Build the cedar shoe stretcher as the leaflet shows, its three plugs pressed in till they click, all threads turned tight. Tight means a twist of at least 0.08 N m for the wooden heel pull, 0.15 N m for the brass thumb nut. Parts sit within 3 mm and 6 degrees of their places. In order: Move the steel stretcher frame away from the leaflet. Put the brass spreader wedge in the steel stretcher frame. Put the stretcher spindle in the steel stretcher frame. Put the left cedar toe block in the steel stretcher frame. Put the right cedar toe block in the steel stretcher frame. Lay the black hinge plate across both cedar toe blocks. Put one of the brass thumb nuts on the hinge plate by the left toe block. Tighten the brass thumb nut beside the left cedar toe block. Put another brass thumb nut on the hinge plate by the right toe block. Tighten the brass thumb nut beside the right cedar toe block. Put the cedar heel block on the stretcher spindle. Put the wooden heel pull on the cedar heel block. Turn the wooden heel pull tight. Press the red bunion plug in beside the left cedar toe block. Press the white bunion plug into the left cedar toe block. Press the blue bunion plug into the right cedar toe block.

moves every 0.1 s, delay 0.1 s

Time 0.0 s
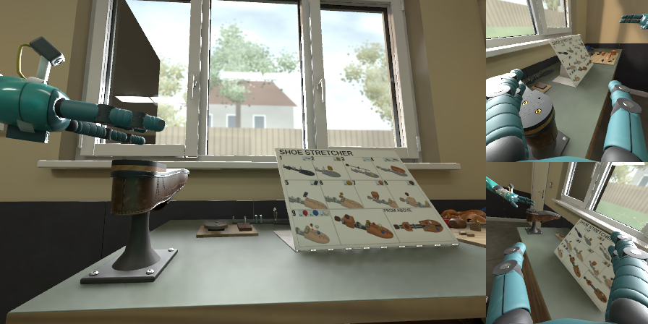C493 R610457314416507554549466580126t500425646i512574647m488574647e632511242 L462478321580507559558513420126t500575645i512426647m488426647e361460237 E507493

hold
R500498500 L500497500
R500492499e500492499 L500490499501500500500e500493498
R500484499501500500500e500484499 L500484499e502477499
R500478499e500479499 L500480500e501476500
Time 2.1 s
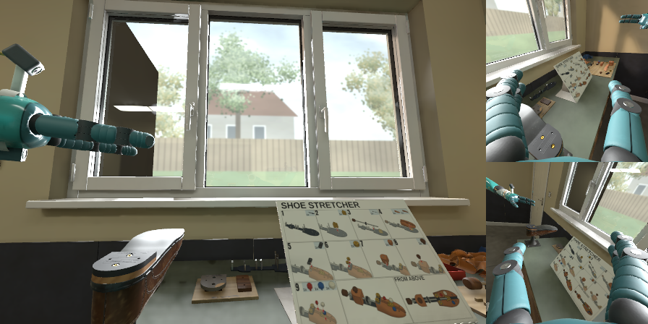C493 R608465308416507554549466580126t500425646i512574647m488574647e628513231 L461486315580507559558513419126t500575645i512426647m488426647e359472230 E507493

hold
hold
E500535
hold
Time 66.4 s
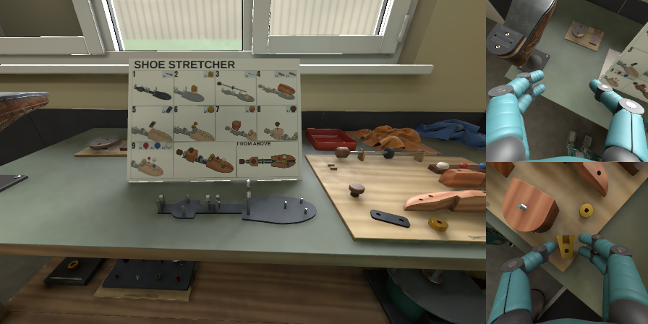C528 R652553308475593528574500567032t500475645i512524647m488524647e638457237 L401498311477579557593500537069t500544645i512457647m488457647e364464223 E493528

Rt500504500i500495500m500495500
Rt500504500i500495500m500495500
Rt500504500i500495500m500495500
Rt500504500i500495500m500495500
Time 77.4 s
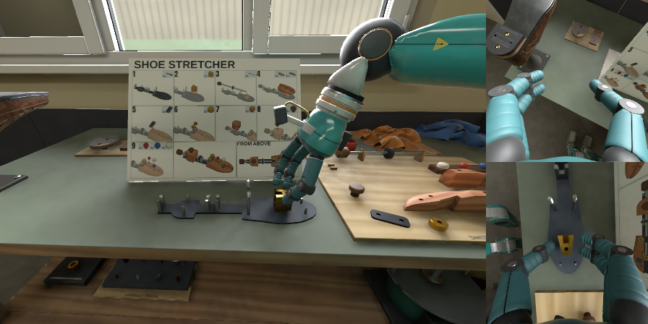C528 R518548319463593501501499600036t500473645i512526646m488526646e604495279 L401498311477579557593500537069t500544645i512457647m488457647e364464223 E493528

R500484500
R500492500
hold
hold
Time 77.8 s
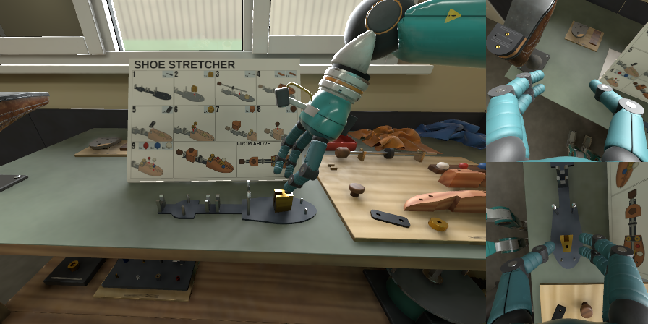C528 R518544319463593501501499600036t500473645i512526646m488526646e604493280 L401498311477579557593500537069t500544645i512457647m488457647e364464223 E493528

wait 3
Rt500497501i500502501m500502501
Rt500486504i500514503m500514503
Rt500469504i500526503m500526503
Rt500463501i500540500m500540500
Rt500468497i500536497m500536497
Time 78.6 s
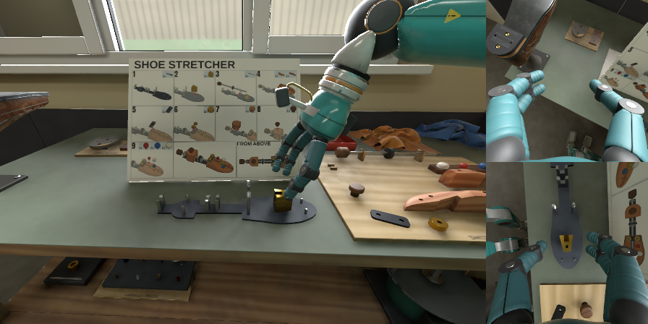C528 R518544319463593501501499600087t500446650i512550650m488550650e604493280 L401498311477579557593500537069t500544645i512457647m488457647e364464223 E493528

hold
Rt500489497
hold
hold
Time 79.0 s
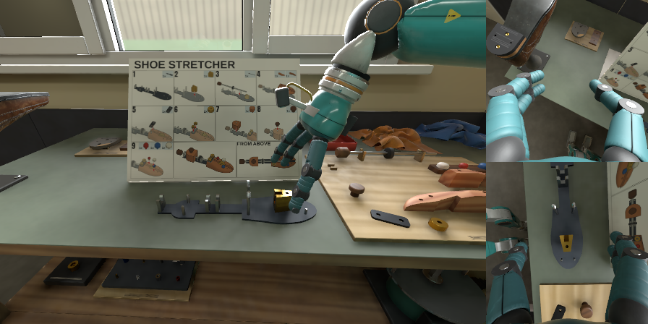C528 R518544319463593501501499600126t500426646i512573647m488573647e604493280 L401498311477579557593500537069t500544645i512457647m488457647e364464223 E493528

hold
R502487502t500509500i500492500m500492500
R505472506t500512500i500488500m500488500
R512462517t500511500i500489500m500489500
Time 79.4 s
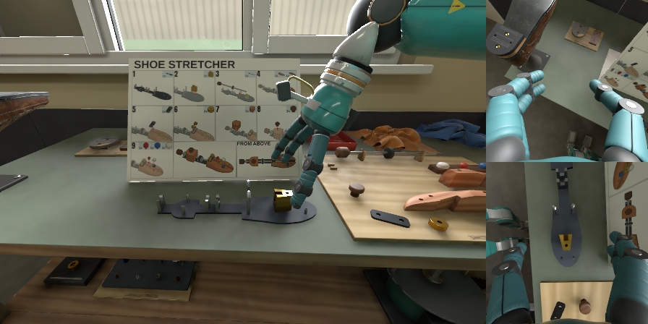C528 R519538320463593501501499600117t500433646i512566647m488566647e605490281 L401498311477579557593500537069t500544645i512457647m488457647e364464223 E493528

R520461526500502500500t500508499i500489499m500489499
R520470524499511498500t500507500i500489500m500489500
R517482519500521496500t500506500i500489500m500489500
R514490515502525496500t500506500i500488500m500488500
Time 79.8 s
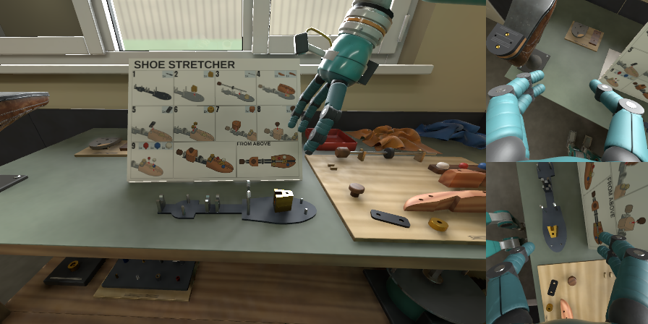C528 R527525330465593505512500599096t500441646i512554647m488554647e606484282 L401498311477579557593500537069t500544645i512457647m488457647e364464223 E493528

R513493513504526496500t500507499i500488496m500488496
R512495512506525497500t500508500i500488492m500488492
R512495511507525498500t500508500i500487485m500487485
R512496511507525499500t500509497i500489487m500489487
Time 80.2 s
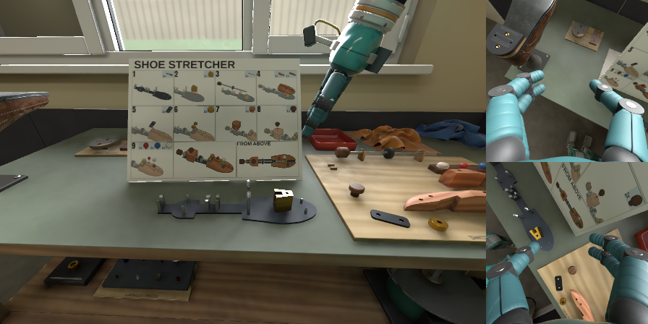C528 R533522336476594526553491584069t500451646i512536639m488536639e609479281 L401498311478579557593500537069t500544645i512457647m488457647e364464223 E493528

R512497511507525501500t500509494i500490492m500490492
R512497510507526503500t500509490i500490497m500490497
R512498510507525504500t500513486i500494499m500494499
R513499510506525505500t500511490i500495500m500495500
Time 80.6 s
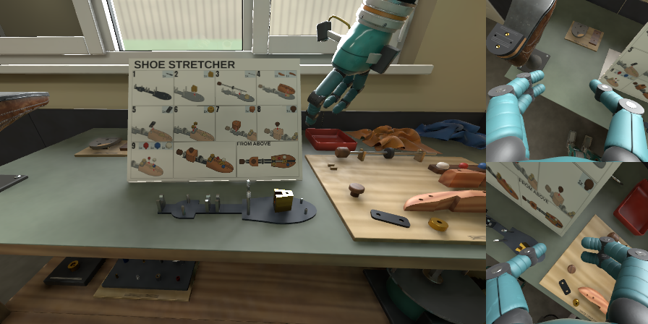C528 R539521341485589543581486557043t500464636i512525631m488525631e611480279 L401498311478579557593500537069t500544645i512457647m488457647e364464223 E493528

R514499510505525507500t500508494
R514499510504524508500t500505498
R514499510503524509500t500505500
R514499511502524511500t500505500
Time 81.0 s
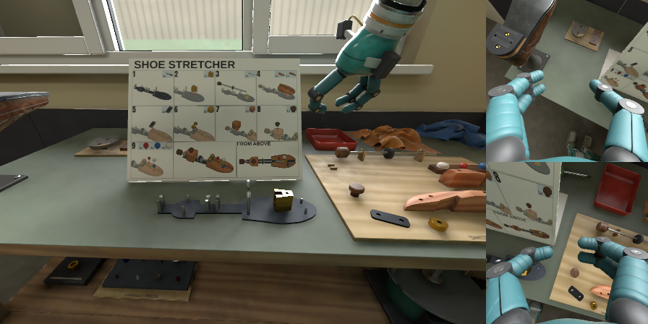C528 R545520346492585552597495523032t500473629i512522631m488522631e613482277 L401498311478579557593500537069t500544645i512457647m488457647e364464223 E493528

R514500510501524511500
R514500510499523512500e500510498
R515501510498523512500
R515502510497523512500
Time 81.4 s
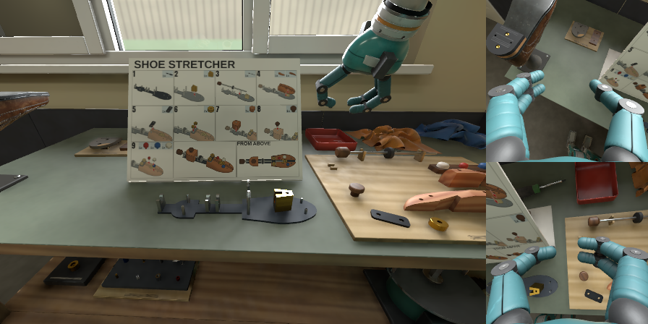C528 R551520351495584553598513488029t500477629i512522631m488522631e613485276 L401499311478579557593500537069t500544645i512457647m488457647e364464224 E493528

R515501510497523513500
R516502510496522513500
R516502509495522512500
R516502509494522511500
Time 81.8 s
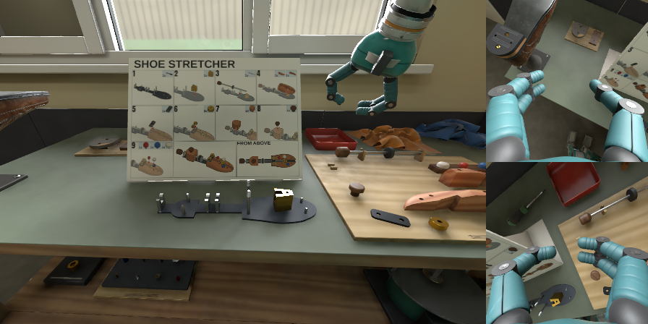C528 R558520355496587549584529455029t500477629i512522631m488522631e613487276 L401498311477579557593500537069t500544645i512457647m488457647e364464224 E493528

R516503509493523511500
R516503509493523511500
R517503509494523510500
R517504509494522509500
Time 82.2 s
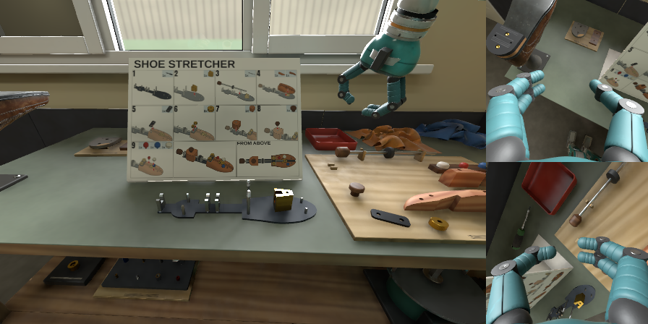C528 R566522359497591541558535426029t500477629i512522631m488522631e611488277 L401498311477579557593500537069t500544645i512457647m488457647e364464224 E493528

R518505509494523509500
R520506509495524508500
R521508509496524508500
R523510510497525507500
